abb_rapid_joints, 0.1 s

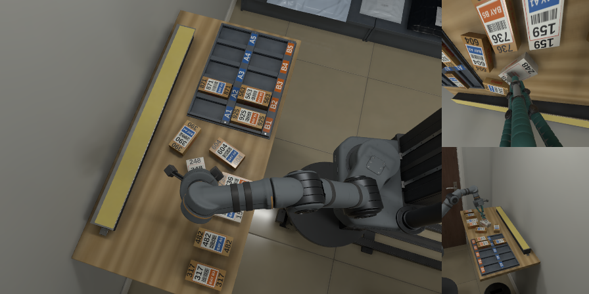R joints -61 48 41 51 -59 104 145, 614 112 19, 14 -43 -89, -26 85 -45, 5. Torso joints 606. Camera 516 374 1028, 3 -34 -94, -99 -10 0
MoveAbsJ [-61.2,48.1,41.2,51.2,-59.4,103.7,145.1], vmax, fine, tool0;
g_MoveTo 4.6;
Set_torso [606.4];

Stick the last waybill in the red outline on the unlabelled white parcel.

MoveAbsJ [-58.8,48.9,40.9,50.7,-53.4,104.0,142.3], vmax, fine, tool0;
g_MoveTo 0.0;
